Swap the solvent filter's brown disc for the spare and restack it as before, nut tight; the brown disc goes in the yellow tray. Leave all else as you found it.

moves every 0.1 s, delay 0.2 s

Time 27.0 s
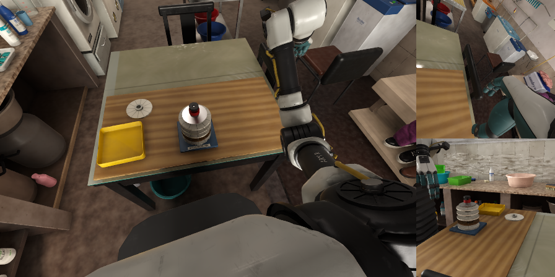C558 R570599393500600500550500586070t515504624i524589625m506590625r490540566l478539560e563602311

B506568488
B507572487
B506573487
B506573487
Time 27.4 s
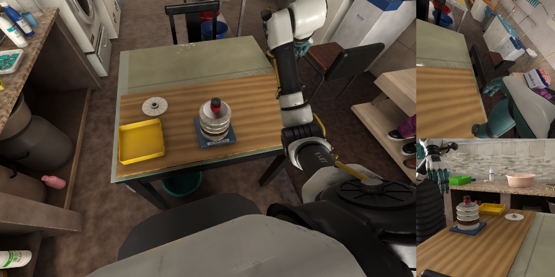C558 R570599393500600500550500586070t515504624i524589625m506590625r490540566l478539560e564602311

B506572487
B507570487
B506565488
B505561489
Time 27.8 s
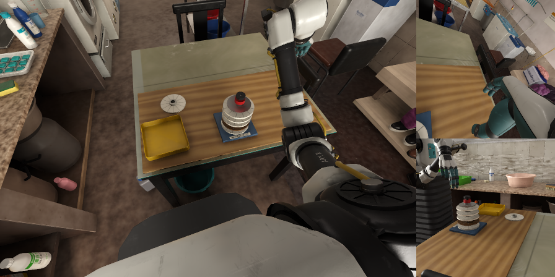C558 R571599393500600500551500586070t515504624i524589625m506590625r490540566l478539560e562602310

B505555490
B504549491
B504541492
B503532494
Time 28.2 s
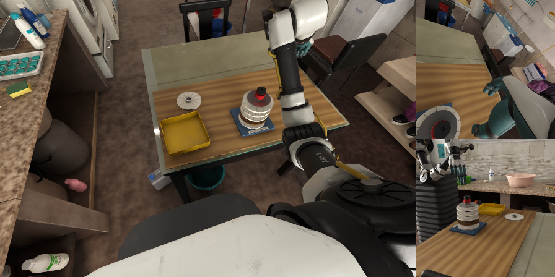C558 R571599393500600500551500586070t515504624i524589625m506590625r490540566l478539560e564601310

B502524496
B501515497
hold
hold
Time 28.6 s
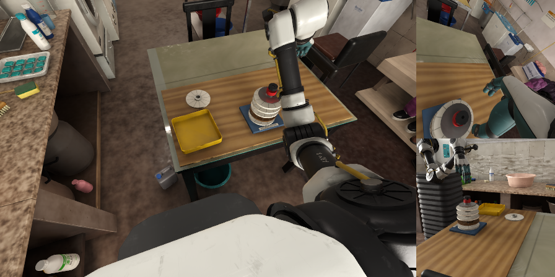C558 R572599393500600500551500586070t515504624i524589625m506590625r490540566l478539560e567601311

hold
hold
hold
hold
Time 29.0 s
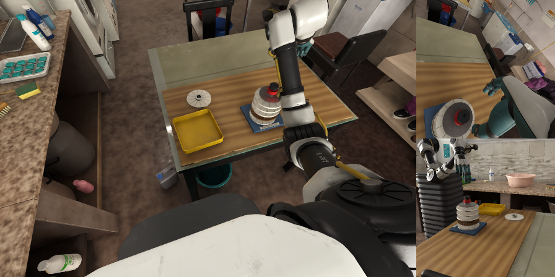C558 R571599393500600500551500586070t515504624i524589625m506590625r490540566l478539560e565601311

hold
hold
hold
R500499499
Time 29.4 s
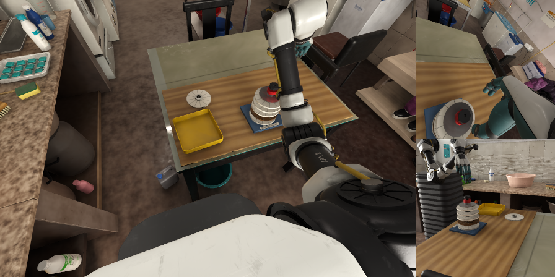C558 R571599393500600500550500586070t515504624i524589625m506590625r490540566l478539560e565602311

R499504499e502506500
R498513498e502515500
R498521498e503523501
R499520499e503523502
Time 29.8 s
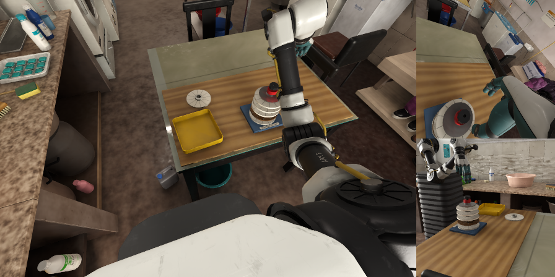C558 R571599393500600500551500586070t515504624i524589625m506590625r490540566l478539560e565602311

R500513499e504518502
hold
hold
hold
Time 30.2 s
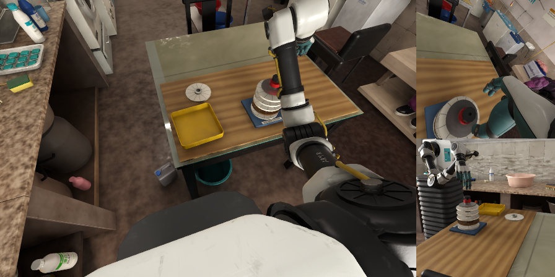C559 R571599391500600500551500586070t515504624i524589625m506590625r490540566l478539560e566602309

hold
hold
hold
R489501507500505500500
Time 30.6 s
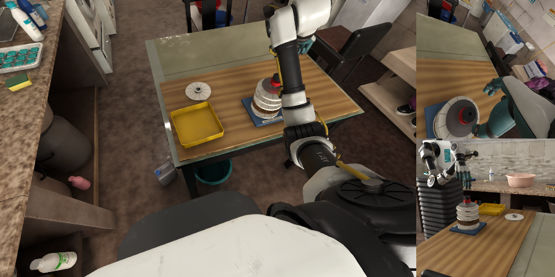C559 R571598391500600500551500586070t515504624i524589625m506590625r490540566l478539560e566601310

R479502514500510500500
R471504517500514500500
R474505515500517499500
R484507507500519499500
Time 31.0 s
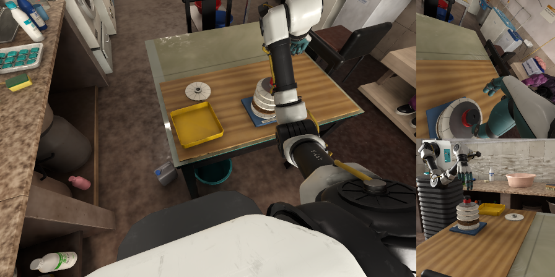C559 R567599394499600500556500583070t515504624i524589625m506590625r490540566l478539560e558601312

R496507498501520500500
R510508487501519500500
R519510479500518500500
R522513478500514500500
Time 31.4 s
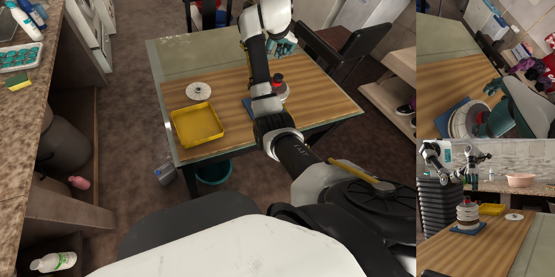C559 R562602398500600500575500566070t515504624i524589625m506590625r490540566l478539560e546599315

R519517482500510500500
R510521489
R503522495
R499514498
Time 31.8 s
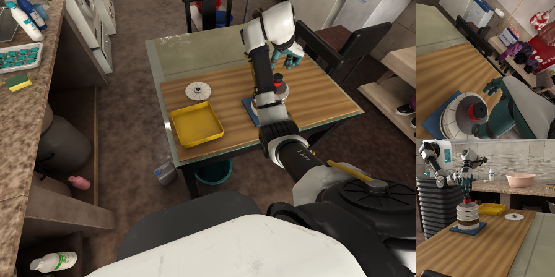C559 R569608391500600500587500550070t515504624i524589625m506590625r490540566l478539560e551604311

R499505499500501500500
hold
hold
hold
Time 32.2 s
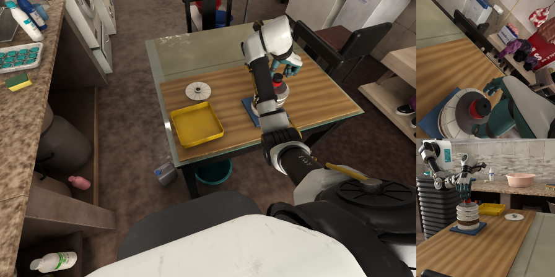C559 R570614390500600500588500548070t515504624i524589625m506590625r490540566l478539560e552607308

hold
Rt500512500i500488500m500488500
hold
Rt500512500i500488500m500488500
Rt500510500i500488500m500488500
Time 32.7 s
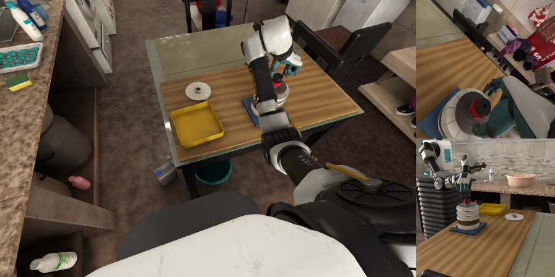C559 R570614390500600500588500548059t515510624i524583626m506584626r490540566l478539560e552607308

Rt500509500i500488500m500488500
Rt500509500i500488500m500488500
Rt500509500i500494500m500494500
Rt500504499i500497499m500498499
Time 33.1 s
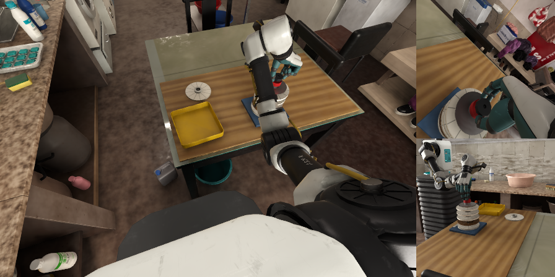C559 R570614390500600500588500548035t515521625i524570626m506571626r490540566l478539560e552607308

Rt501515496i499492497m500494496r500500498l501500498
Rt502525492i498487496m500488495r500500497
R499498498500496500500t503527491i498485495m500487494l501500497
R499498498500491499500t503528491i498484495m500486495r500500497
R499499499500483499500i498483495r500500497l501500497
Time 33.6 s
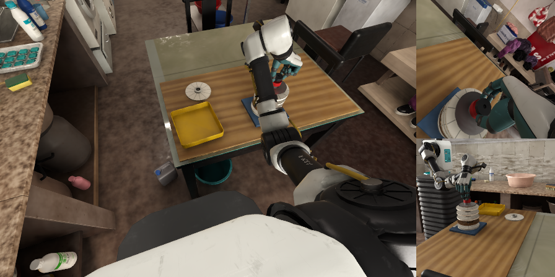C559 R570615390500600500588500548029t515523624i524567625m506567625r490540564l479539558e552607308

R499499499500474500500
R499499499500463501500m499486495r500500497l500501498
R499499499500454500500l500500498
R499499499500449500500
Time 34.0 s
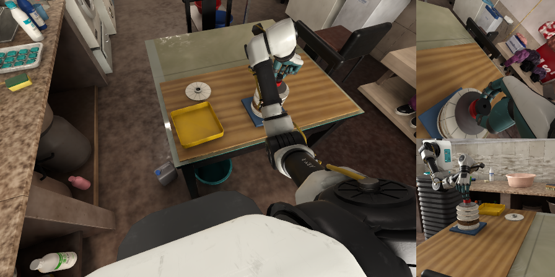C559 R570615390500600500575500566028t515524624i525567625m507567625r490540561l479539555e557609305

R499499498500447500500t503528491r500501498l500501498
R499499498500447501500
R498499498500447501500
R499499498499448501500r500501499l500501499
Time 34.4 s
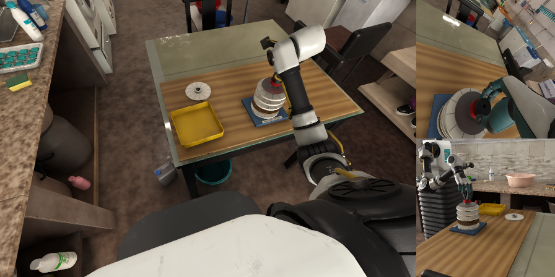C559 R570615390501600500517500599028t515524624i525567625m506566625r490540559l479540553e579606297

R499500497499449501500
R499499497500458501500
R499499497500477501500i497483495r500501499
R499499497500492501500
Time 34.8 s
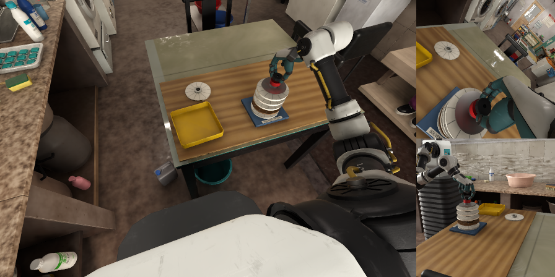C559 R570615390501600500447501585028t515524624i525567626m506566625r490541557l478541552e594594296

hold
Rr499501499
R500499498t503523493i498486496m500489496
R500500503499502500500t501509499i499495499m500496499r500501500
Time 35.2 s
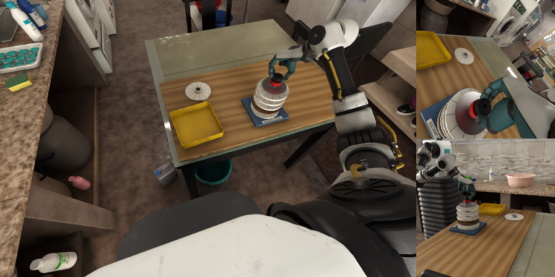C559 R570614390500600501430500572028t515524624i524567626m506566625r490542556l478541551e594592298

R500501510499504500500t500499500i500501500m500501500r501499500
R500501517500506500500t500498500i500503500m500503500
R499501522500508500500t499497499i500506500m500507500
R494499522500508499500t499498499i500508500m500509500r500499502l500499503
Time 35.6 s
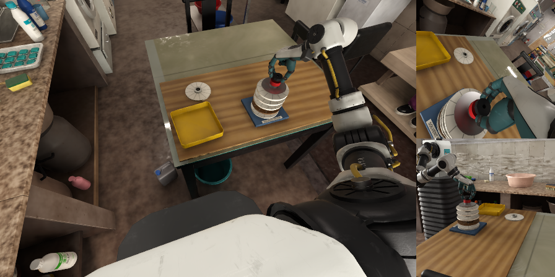C559 R570615392500600500432500573030t516521625i524567626m506565625r490543556l478541551e592593301

R488499518500508499500t500501499r499499506
R483498511500508500500t501504500r499499505l501497504
R480497503500509500500t503507500l501499505
R481497495500509500500t507508500r500500502
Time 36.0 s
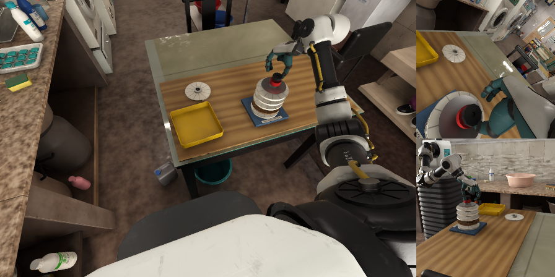C559 R568615399500600500439500579048t512512624i524575626m506574625r491541558l478541553e582594307

R482498488500509500500t512507501r500500502
R488500481500509500500t515500501r500500502l500500502
R497501478500509500500t513493502r500500502
R509501480500510500500t508491502r500500502
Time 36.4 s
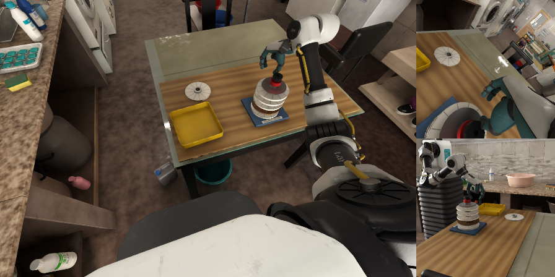C559 R562614399500600500448500585034t508527622i524576626m506576625r490540563l479539558e578597306

R515499486500509500500t501494501r500500502
R518499492500509500500t496497500
R519499498500508500500t493499500
R518498505500508500500t492500500
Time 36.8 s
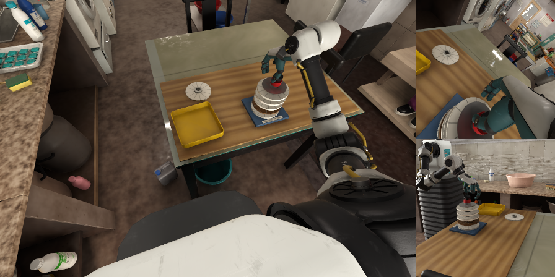C559 R564615393500600500458500591042t522519625i524576626m506576625r490540565l478539559e586600299

R516498512500508500500t491501500
R511497517500508500500t492504499
R504498520500508500500t494507499
R494497518500507500500t498507499
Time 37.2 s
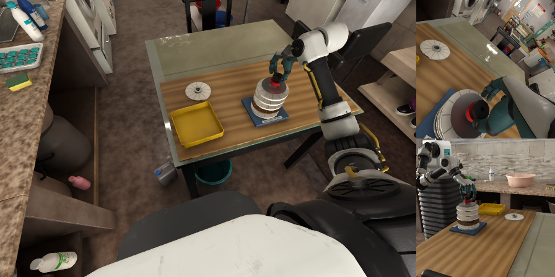C559 R571615394500600500469500595048t516513625i524576626m506576625r490540566l479539559e589598298

R487498514500508499500t501505500
R483497507500508499500t503504500
R481497501501508500500t506504500
R481498493501508500500t509501501
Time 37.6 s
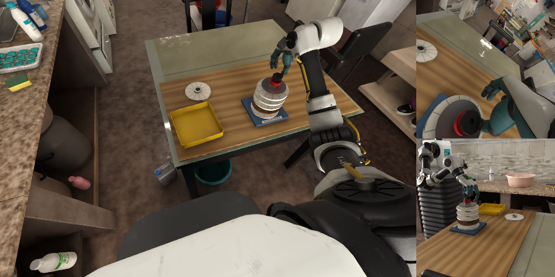C559 R571615401500600500479500598043t508518624i524576626m506576625r490540566l479539559e580599304

R484499486500508500500t511496501
R491500480499508500500t510491502
R500501478499508500500t506487502
R509501480500508500500t502487501
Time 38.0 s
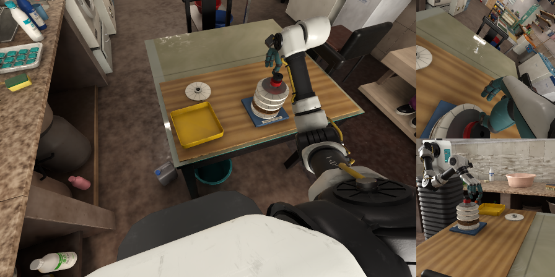C559 R565614400500600501489499599031t513530623i524576626m506576625r490540566l479539559e574602304

R515500485500508500500t498489501
R518498492500508500500t497493500
R520498498500508500500t495496500
R517498505500508500500t495500500
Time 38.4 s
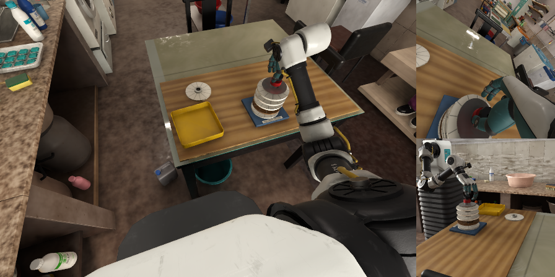C559 R567615393500600500500500600045t522516624i524576626m506576625r490540566l479539559e580604299

R514498511500508499500t495504500
R507498516500508500500t497505500
R501498517500507500500t499508500
R494497516500507500500t501510500
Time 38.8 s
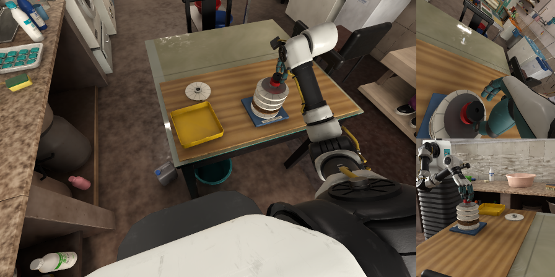C559 R575615395500600500512500599051t515510625i524576626m506576625r490540566l479539559e582603299

R487497513500507499500t504511500
R487498508501505500500t507509500
R490499503500503500500t510505500
Rt511499500
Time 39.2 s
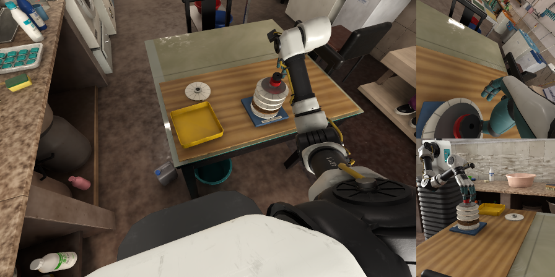C559 R574614401500600500521500598043t507518624i524576626m506576625r490540566l479539559e572602306

Rt509496501
Rt507493501
Rt505491501
R495500496501501500500t503489501
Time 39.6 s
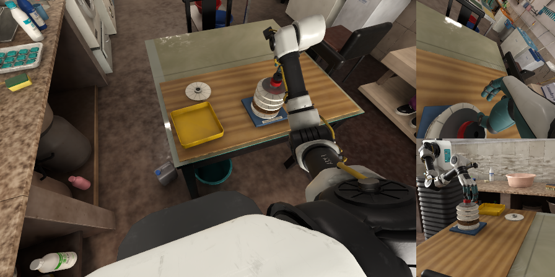C559 R573614402500600499524501597034t516527623i524576626m506576625r490540566l479539559e570602307

R489500495501504500500t502488501
R484500492500506500500t501486502
R484500486499507500500t499484502
R489500481500508499500t497485501
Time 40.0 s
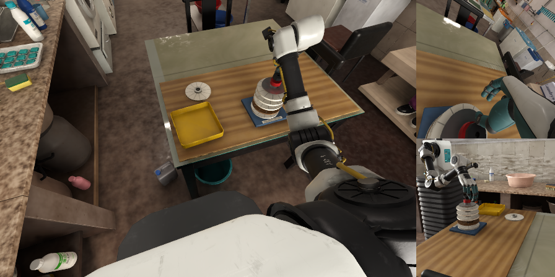C559 R572614402500600501526500597034t519527623i524576626m506576625r490540566l479539559e569603306

R498500478500508499500t494488500
R505499480500508500500t494494500
R512498483500507500500t497504500
R515498489500507500500t499508500
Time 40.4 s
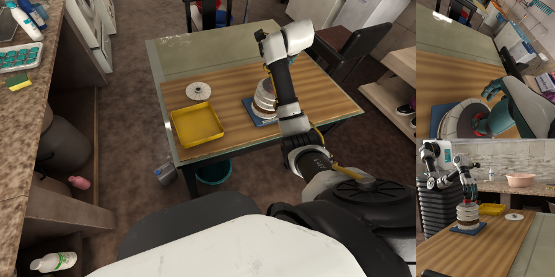C559 R568614396500600500536500593050t518511625i524576626m506576625r490540566l479539559e566607304

R517498495500508500500t500508500
R518498501500508500500t499507500
R516498508500508500500t498509499
R512498514500507500500t499510499
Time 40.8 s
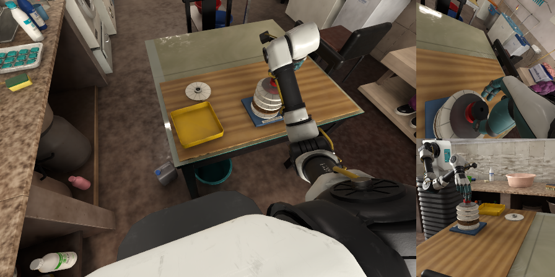C559 R573615392500600500546500589049t516512625i524576626m506576625r490540566l479539559e571607301

R504498517500507500500t501511499
R496497517500508500500t504510499
R488497515500508500500t506508499
R482498510500508500500t508503500
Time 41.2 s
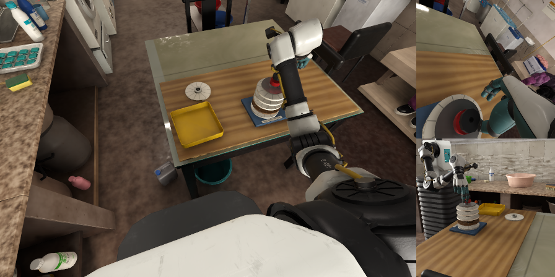C559 R579615396500600500555500583044t510517624i524576626m506576625r490540566l479539559e570605305

R479500501500508499500t508497501
R480500493500508499500t507492502
R484500486500508500500t504489502
R490500480500508500500t500487502
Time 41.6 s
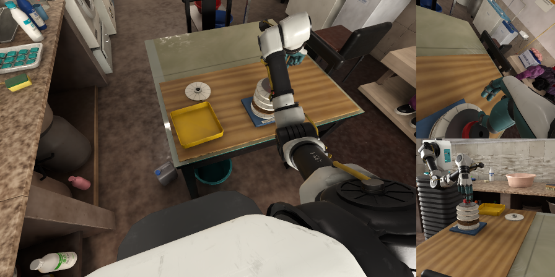C559 R574614400500600500564500577030t515530622i524576626m506576625r490540566l479539559e560603310

R498500478500508500500t497488502
R505499479500507499500t495491501
R512497483500507499500t494495500
R517497488500508500500t493498500
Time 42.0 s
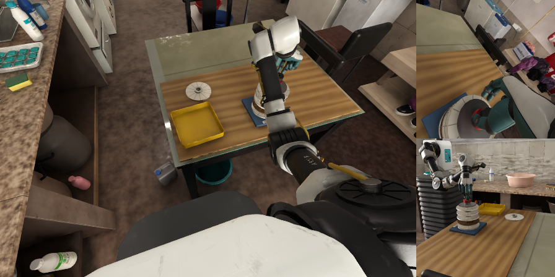C559 R571615394500600500572500569042t521518625i524576626m506576625r490540566l479539559e557607307

R519498495500508500500t494501500
R518498502500508500500t496504500
R514498509500507500500t498506499
R508497514500507500500t501507499
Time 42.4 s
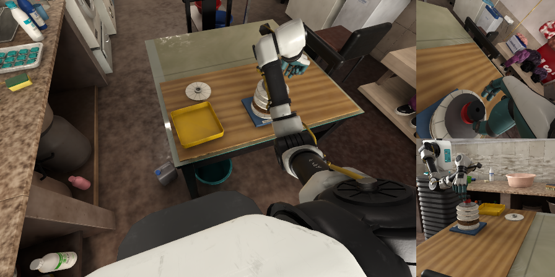C559 R577614390500600500579500561050t514511625i524576626m506576625r490540566l479539559e562607305

R502497516500508500500t504508499
R494497516501508500500t507508500
R486498514501508500500t510504501
R480499508500508500500t511499501
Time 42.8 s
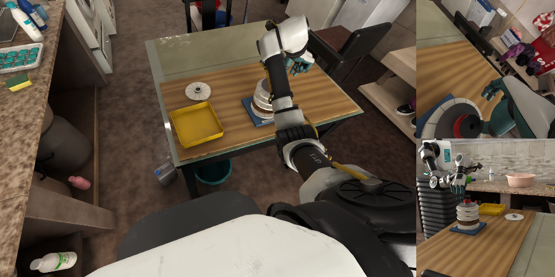C559 R581614394500600499585500552044t506517623i524576626m506576625r490540566l479539559e560603310

R477500500500508500500t511493502
R478501492500508500500t507488502
R482501484500508499500t502487502
R487498480500507499500t498490501
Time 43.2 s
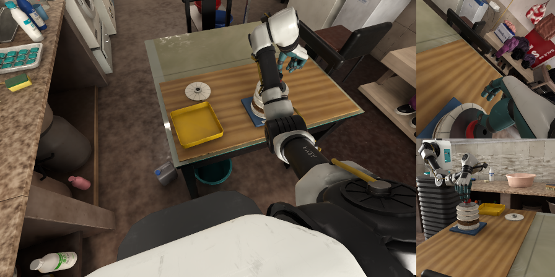C559 R576614398500600500591500542032t519529623i524576626m506576625r490540566l479539559e552600314

R491496481500505500500t496497500
R493495486500504500500t494500500
R496496492t496502500
hold
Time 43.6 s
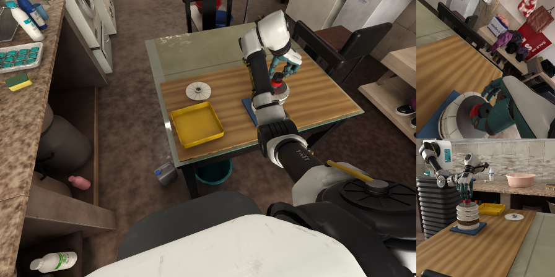C559 R571614392500600500594500534045t519516625i524576626m506576625r490540566l479539559e549603312

hold
R499498499500497501500t499504500i500496500m501496500
R500498499500492501500t499513500i500487500m501488500
R500498498500476500500m500488500
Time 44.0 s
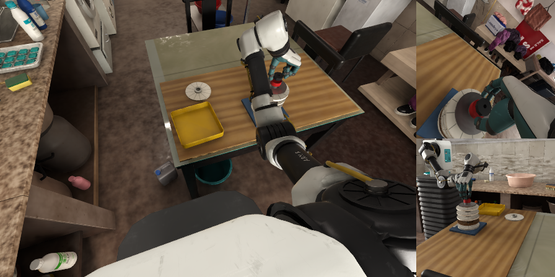C559 R570613390501600500595499532043t516518625i524576626m506576625r490540566l479539559e549604311

R500498498500459500500t500506500
R500498498500449500500t500508497i499499498m500499498r500500499l500500499
R500499499500446500500t501516495i498495498m500496497r500500497l501500497
R499498499500446500500t500523493i498493497m500494496
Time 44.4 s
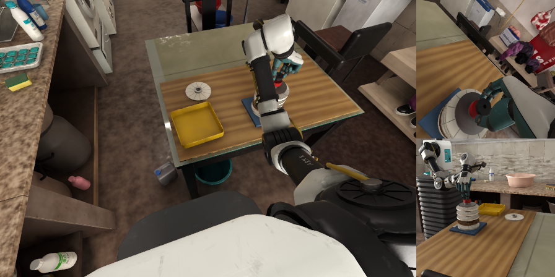C559 R570613390500600500581500559031t515522626i525568626m506568627r490540566l479539559e555607307

R499497499500446500500t500521494i499492498r500500497
R499497499500446501500t499522494i499490497m500492497r500500497l501500498
R499497499500446501500l501500498
R499497499501447502500m500491497r500500497l500500498
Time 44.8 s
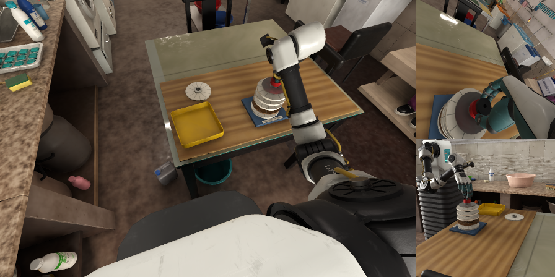C559 R570613390501600499520501598030t517524624i524568625m506568625r490540563l479539557e578606299

R499497499501448502500r500500497l500500498
R500497499500450501500
R499497499500451501500t500520494r500501498l500501498
R498497499500465501500
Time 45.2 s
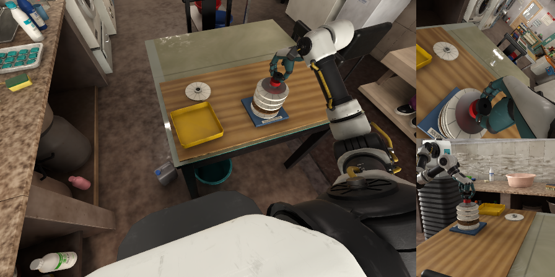C559 R569613390501600499449501586029t515524624i524568625m506569625r490540560l479539554e594594297

R498496499501483501500
Rr500501499l500501499
hold
R499497499t499516496i499492498m500494498r500501499l500501499
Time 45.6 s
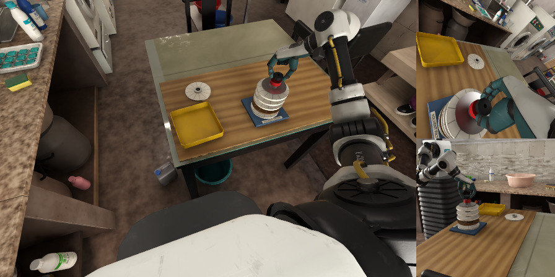C559 R569613389500600500415500552029t515524624i524568625m506568625r490541558l479540552e590590304

R499497499500501500500t499509498i499496499m500496499
R499497499500503500500t500502500i500499500m500499500r500499500l500499500
R499497499500512500500t500499500i500502500m500502500r500499501l500499501
R500497499500529500500t500497500i500504500m500504500
